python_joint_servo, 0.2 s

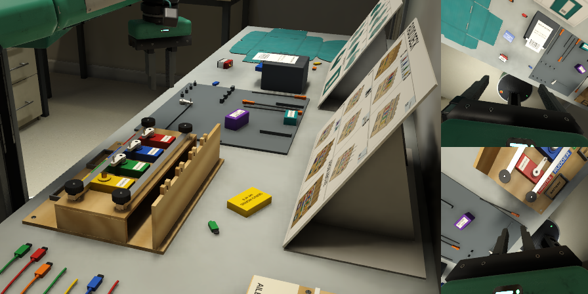R joints 66 76 -61 130 -91 98 114, 420 -359 122, 0 0 -100, -88 -47 0, 27. L joints 117 30 -95 95 -66 97 -115, 563 110 318, 0 0 -100, 0 -100 0, 110. Torso joints 555. Base. Camera 526 -1298 431, 2 90 -43, 100 0 3
right.servo_j([1.158, 1.331, -1.061, 2.268, -1.580, 1.715, 1.988])
right.gripper.move(0.027)
left.servo_j([2.043, 0.531, -1.655, 1.655, -1.153, 1.693, -2.009])
left.gripper.move(0.110)
torso.move(0.555)
base.move(0.000, 0.000, 0.000)

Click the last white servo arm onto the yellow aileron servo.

right.servo_j([1.174, 1.138, -1.087, 2.274, -1.622, 1.768, 1.993])
